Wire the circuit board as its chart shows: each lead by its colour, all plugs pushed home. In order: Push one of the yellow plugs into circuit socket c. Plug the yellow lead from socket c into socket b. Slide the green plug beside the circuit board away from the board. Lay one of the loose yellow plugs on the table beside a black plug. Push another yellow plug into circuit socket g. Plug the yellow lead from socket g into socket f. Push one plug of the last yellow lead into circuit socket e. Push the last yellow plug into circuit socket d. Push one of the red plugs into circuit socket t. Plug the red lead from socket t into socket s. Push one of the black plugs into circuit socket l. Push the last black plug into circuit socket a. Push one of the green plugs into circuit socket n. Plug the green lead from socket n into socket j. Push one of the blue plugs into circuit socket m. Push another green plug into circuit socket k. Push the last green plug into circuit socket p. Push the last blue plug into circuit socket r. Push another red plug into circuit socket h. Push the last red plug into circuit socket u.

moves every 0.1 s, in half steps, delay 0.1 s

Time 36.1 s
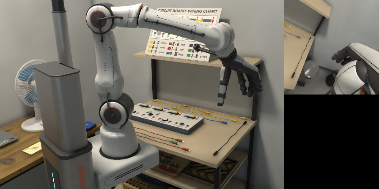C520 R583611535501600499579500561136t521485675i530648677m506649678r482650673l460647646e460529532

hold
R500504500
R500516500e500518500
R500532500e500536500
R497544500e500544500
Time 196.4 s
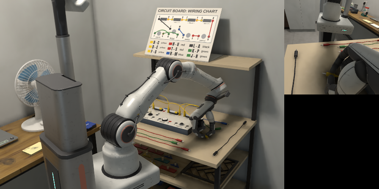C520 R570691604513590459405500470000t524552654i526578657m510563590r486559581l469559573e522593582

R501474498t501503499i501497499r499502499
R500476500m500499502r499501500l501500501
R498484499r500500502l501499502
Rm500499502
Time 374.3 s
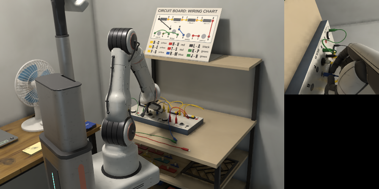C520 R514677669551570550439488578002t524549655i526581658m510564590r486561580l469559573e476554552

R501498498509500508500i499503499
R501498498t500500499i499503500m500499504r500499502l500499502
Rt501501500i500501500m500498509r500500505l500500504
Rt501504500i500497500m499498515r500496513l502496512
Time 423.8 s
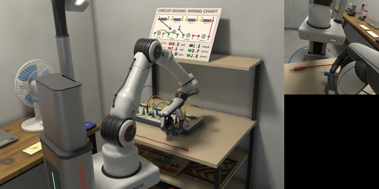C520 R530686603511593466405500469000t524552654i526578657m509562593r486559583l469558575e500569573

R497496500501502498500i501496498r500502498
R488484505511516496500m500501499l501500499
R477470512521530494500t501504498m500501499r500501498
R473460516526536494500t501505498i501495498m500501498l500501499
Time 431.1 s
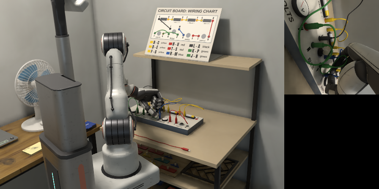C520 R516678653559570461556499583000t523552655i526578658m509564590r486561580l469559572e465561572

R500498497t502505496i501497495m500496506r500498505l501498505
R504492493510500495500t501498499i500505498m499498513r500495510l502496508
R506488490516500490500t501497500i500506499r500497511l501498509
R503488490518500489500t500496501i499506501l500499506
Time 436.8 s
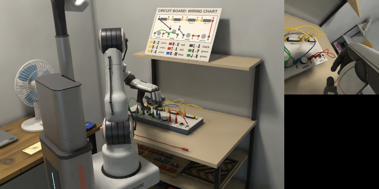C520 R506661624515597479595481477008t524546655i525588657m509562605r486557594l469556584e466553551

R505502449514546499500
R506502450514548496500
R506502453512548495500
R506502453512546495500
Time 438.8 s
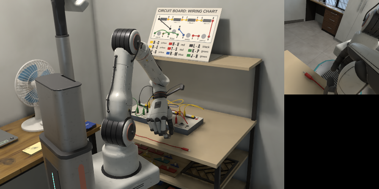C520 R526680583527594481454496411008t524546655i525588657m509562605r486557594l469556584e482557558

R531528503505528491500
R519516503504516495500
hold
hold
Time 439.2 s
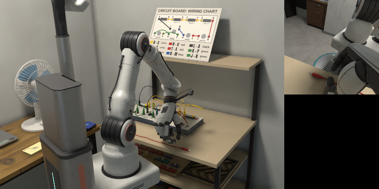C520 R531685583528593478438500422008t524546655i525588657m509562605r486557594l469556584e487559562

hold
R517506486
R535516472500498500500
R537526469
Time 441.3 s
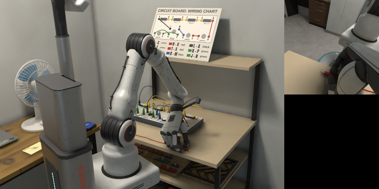C520 R539694577529593479440500420000t524550655i526579657m509562605r486557594l469556584e493562564

R498480499m500499495l501501496
R498478499t500503499i500497499m500500495r500500496
R501478498m500500495r500500496l501501497
R501476498m500500496r500500496l500501497
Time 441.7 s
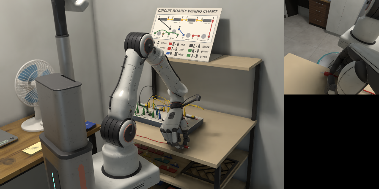C520 R539689577529593479440500420000t524551654i526578656m509562599r486557589l470557580e491560562

R500476500m500500496r500501496l500501497
R498486499i500497499m500500496r500501497l500501497
hold
R500500497m500501498r500502498l500500498
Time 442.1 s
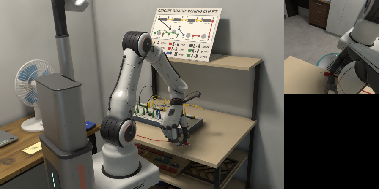C520 R539686577529593479440500420000t524551654i526578657m509562594r486558584l469558576e489559560

hold
R503496497501502498500t501504499i501496499m500501499r499502498
R516484493510512498500m500501499
R533470486520524496500i501496498r499501498l501501499
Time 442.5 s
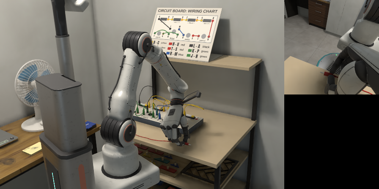C520 R542684577529594481435505424000t525551654i526578657m509563592r485560582l469558575e489558558

R545460481526534494500t501505498i501495497m500500498r500501498
R549456479529538494500t501506498i501494497m500500498r500501498l500501498
R554454478531536492500t501507497r500501498
R555450476530536489500t501508497i501493497m500501499
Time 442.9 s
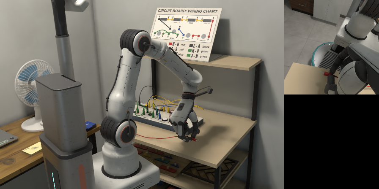C520 R551676573530595493419521445000t525552655i527577657m509563590r486561580l469559573e487555547

R556446477530536489500t501508496i501492496
R561442478532534488500t501509496i501491495
R563438483531534485500m500500499
R560434488531532482500t501510496
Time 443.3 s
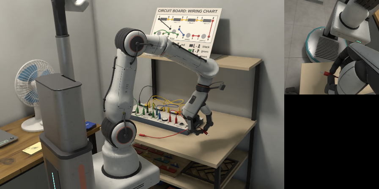C520 R567661570540591507411540479000t525552655i526577657m509564589r486561580l469559573e483553538

R564424497533530481500
R564418502534526479500
R564414508535524477500
R565414511534522479500
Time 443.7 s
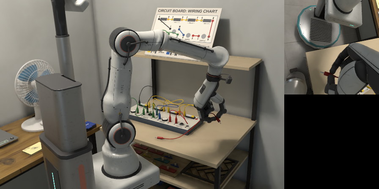C520 R581643571555581520417555509000t525552655i526577657m509564589r486561580l469559573e477551534

R564422518533518481500
R563432531533516483500
R554462551530510489500
R541494572528504498500
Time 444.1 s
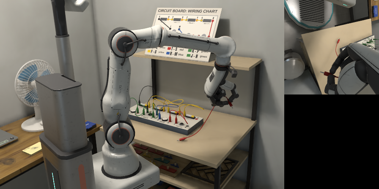C520 R594631578564571529423557529000t524552655i526577657m509564589r486561580l469559573e478552533

R521526586527500505500
R504544593528500508500
R481556587524500512500
R462564581523500517500
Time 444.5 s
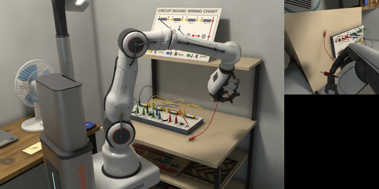C520 R596639598559569541420545540000t525552655i526577657m509564589r486561580l469559573e487554536

R452566572521502518500
R446570569520504520500
R444572568520504520500
R444568568517504520500
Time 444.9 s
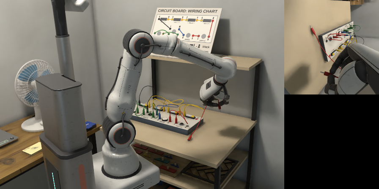C520 R586653613551571549417527549000t524552655i526577657m509564589r486561580l469559573e492555539

R445562574516504519500
R445556579514502517500
R447550586515500516500
R451544587512500513500
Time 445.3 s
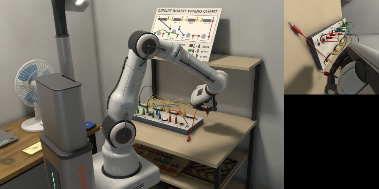C520 R575665631544572554416511553000t525552655i526577657m509564589r486561580l469559573e497558545

R455538580511502512500
R463532571509502508500
R473526559508500507500
R483518544507500504500
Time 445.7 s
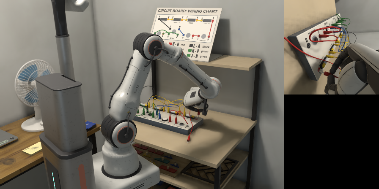C520 R568672647540571557417502556000t524552655i526577657m509564589r486561580l469559573e501561552

R490510523
hold
R494502500502500501500t501508496i502492496
Rt500505498i501495498r500501499l501500499
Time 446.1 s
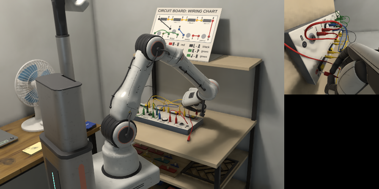C520 R568673651540570559417500556000t524552655i526577657m509564589r486561580l469559573e502562554

R497500497t500504498l501500500
Rm500500501
Rm500500502r500499501l501500501
Rm500499502
R497498500
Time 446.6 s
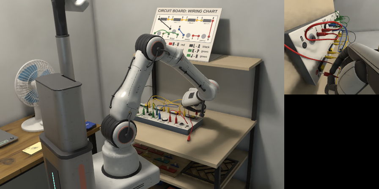C520 R567674650540570559417500556000t524551655i526577657m509564590r486561580l469559573e502562554

Rm500500501r500500501l501499501
hold
hold
hold
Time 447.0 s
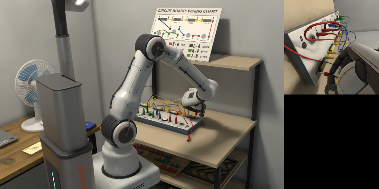C520 R567674651540570559417500556000t524551655i526577657m509563591r486560581l470558574e502562554

hold
hold
R501506490
R503514487
R502514494
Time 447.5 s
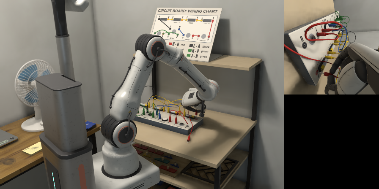C520 R567675650540570559417500556000t524551655i526577657m509563591r486560581l470558574e503562554

R500508506
R500506513
R498504511
R498500499
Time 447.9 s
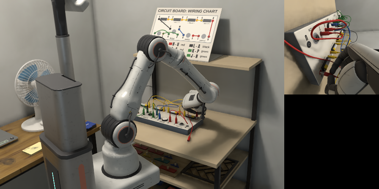C520 R568677651540571559417500556000t524551655i526577657m509563591r486560581l470558574e505563555

R496496486t501505498
R494496482r499500499
R495498485m500500499
R493500486
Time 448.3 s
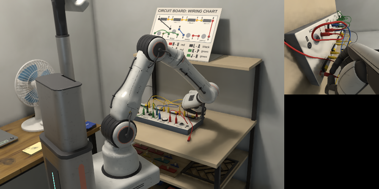C520 R567677649540570559417500556000t524551655i526577657m509563591r486560581l470558574e504562554

R493502486t501506498i501494497r500501499l500501499
R497504492t501505498i501495497
R498504496
Rt501506498
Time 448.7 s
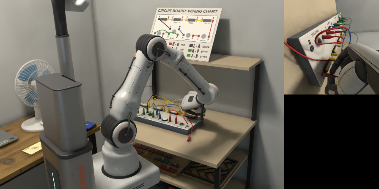C520 R566678647540570559417500556000t524551655i526577657m509563590r486561580l469559573e503562553

Rt501507497i501494497m500500499
Ri501493496r500500499
Ri501494497
Rt501505498i501495497
hold
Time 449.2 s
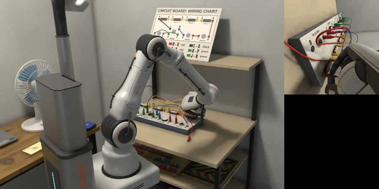C520 R566678647540570559417500556000t524552655i526577657m509563589r486561580l469559573e503562553

Rt501506498i501494497m500500501r500500501
R500502497t502509496i502491495l501500501
R500506497t502510495i502490494
Rt502512495i502489494r500500499l501500500
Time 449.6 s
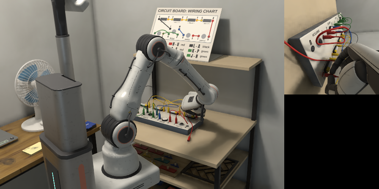C520 R566678647540570559417500556000t524552655i526578657m509563590r486561581l469559573e504562553

Rt502512494i502488493m500500499l500500499
Rt502509496i502492495m500500503r500499502l501499502
R501498498502500501500t501503498i500500498m500497506r500498506l500499505
R506494502506500508500t501498499i500506499m499499513r500499508l501497511
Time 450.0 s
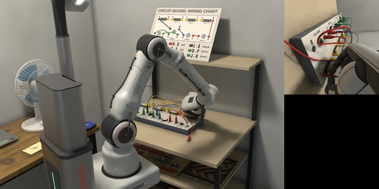C520 R566678647539570559417499556000t524552655i526578657m509562593r486559583l469558575e504562553

R510490503511500515500t500497500i499506500r500499505
R509490502511500518500i499506501m500501507r500500503
R503496500511500515500i500501500m500500503r500500503
R500496500506500508500m500500503
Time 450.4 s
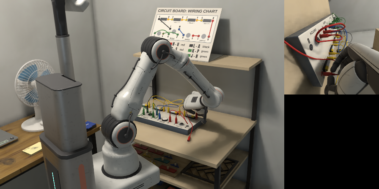C520 R568677648531570564418486556003t524549655i525585657m509562604r486559589l470556584e509565554

Rr500500503
Rr500499502
Rt501503500i500497500r500498503
Rt500505500i500495500
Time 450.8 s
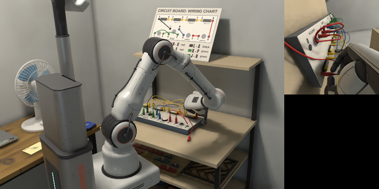C520 R567677648531570565418485555001t524550655i526583657m509562606r486557593l470556584e510566554

Ri500495500
Rt500504500i500495500
Rt501506497i501493496m500500498r500501498l500500499
Rt502514492i503485491m500499495r500500496l501500496
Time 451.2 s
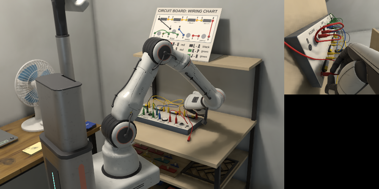C520 R567677648531570565418485555000t524553655i526580657m509562605r486557594l470556584e510565554

R498500499t503521488i504479487r500500496
R498504499m500500495r500500496l501501496
R498508499m500500495r500500496l501501496
R498514499i502481489r500500496
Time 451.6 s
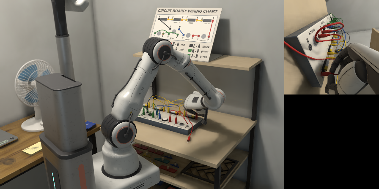C520 R567677648531570565418484555000t524553655i528579656m509561598r486557588l470557579e510566554

R500516497m500500496r499501496l500501497
R500518497m500500496r499501496l500501497
R500516500
R500518500500500500500m500501496r500501496l500501497
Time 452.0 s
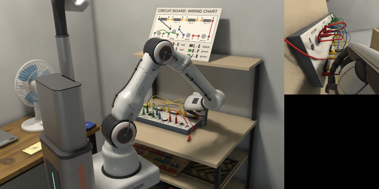C520 R568679648531569565418484555000t523554654i527579655m509561593r486557583l470558575e511566555

R500520500
hold
Rt504520489i503481490m500502498r499502499l500501499
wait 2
Rr500502499
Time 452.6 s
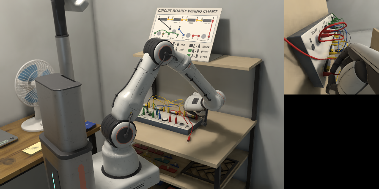C520 R568679648531570565418484556000t522554654i526579655m509564589r486561579l469560572e511566555

hold
R500516500
R500506500t504514493i503487494m500500503r500499502l501499502
R500496500t502502498i500499499m500499506r500499506l501497507
R500494500t502493500i499508501m500496511r500495510l502495509
R500492497t501492501i498509501m500498511r500497511l501497509
R497482492t501491501i498509501m500498506r500499507
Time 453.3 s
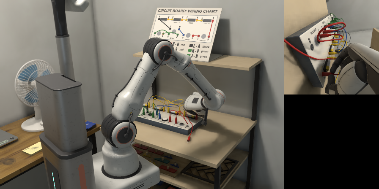C520 R568678648531570565418484555000t524550654i526583656m509561598r486557588l470555580e510566554

R492472485t500497500i499503500m500500503r500500503
R489458480m500501503r500500502l500500501
R488452477i500499500m500501503
R493468484
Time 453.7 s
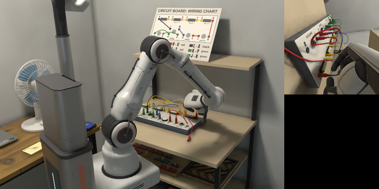C520 R566670644531569565418485555008t525545655i525589656m509561604r486557594l470555584e504562550

hold
hold
hold
hold
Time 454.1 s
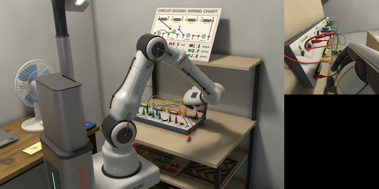C520 R565669644531570565418484555008t525545655i525588657m509561605r486557594l469555584e504561550

hold
hold
hold
R505482485495496496500
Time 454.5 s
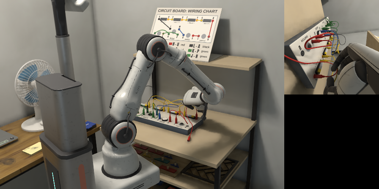C520 R565669644531570565418484555008t525545655i525588657m509561605r486557594l469555584e504561550

R508466470492492493500
R508462451489490491500
R505474436485488493500
R501488419481486497500
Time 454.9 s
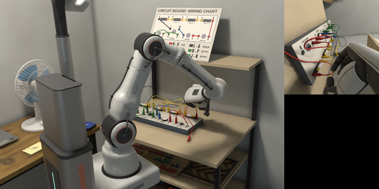C520 R567663636531572562414492551008t525545655i525588657m509561605r486557594l470555584e499558546

R494504405477484499500
R487518407477484502500
R479528414479484503500
R465544430476482506500
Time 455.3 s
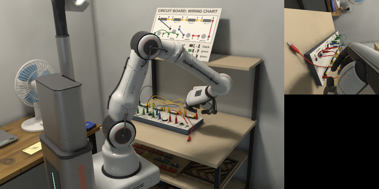C520 R564666614524581554408500540008t525545655i525588657m509561605r486557594l470555584e498557542

R453558447475482508500
R450562460478482507500
R455554467482482508500
R461544475486486507500
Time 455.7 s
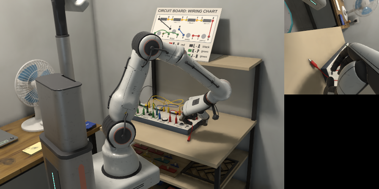C520 R554679604513589544404501527008t525545655i525588657m509561605r486557594l470555584e500558543

R473532482489490504500
R485516490493494502500
hold
R497500497
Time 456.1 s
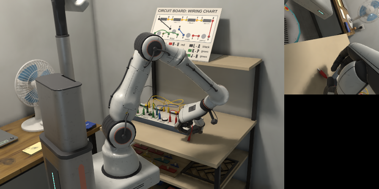C520 R550683602510591540403501523008t525545655i525588657m509561605r486557594l470555584e501559544

hold
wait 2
R497506503
R495516509
R495526509
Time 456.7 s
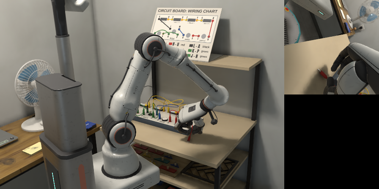C520 R550684602510591540403500523008t525545655i525588657m509561605r486557594l470555584e502560545

R496530507
R497528503
R497526500500500500500
R498518499
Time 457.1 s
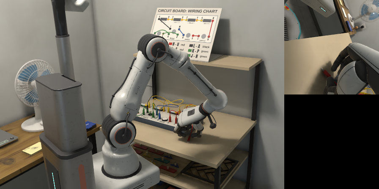C520 R549691604509591540403500523008t525545655i525588657m509561605r486557594l470555584e506562547

R498512499
hold
hold
Rt500502499i500498499r500500499
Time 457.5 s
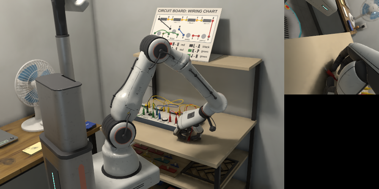C520 R549693604509591540403500523008t524545654i525588656m509561605r486557594l470555584e507562547

Rt500506498i501494498m500501497r500501497l501501498
Rt501512495i502489495m500500495r500500496l501501496
Rt501513495i502487495r500500496
Rt502511496i502490496m500500495r500500496l501501496
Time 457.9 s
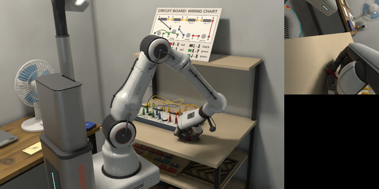C520 R549693604509591540403500523000t525553652i526581653m509561600r486557590l470556581e507562547

Rt501506499i501495499m500500496r500500496l501501497
Rt500502500i500498500m500500496r500501496l501501497
Rt500503500i500497500m500500496r500501496l500501497
Rt500504499i500496499m500500496r500501496l500501497
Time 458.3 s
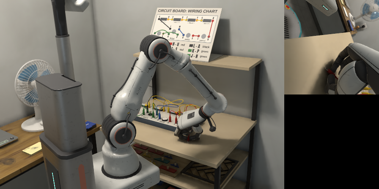C520 R549693604509591540403500523000t524552653i526581655m509562595r486558585l470557577e507562547

Ri501495499m500500496r500501496l500501497
Rt501505498m500501496r499501497l500501497
hold
Rt501507497i501493497m500502498r499502498
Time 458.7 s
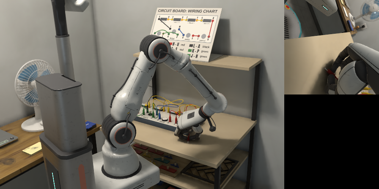C520 R549693604509591540403500523000t524552654i526581655m509562590r486558581l469559573e507562547

Rt501509497i501492497l500501499
Rt501510496i501491496r500502499
R503500497500496500500t501506498i501495498m500501499r500502498
R509498489498482499500t501507497i501493498r500501499
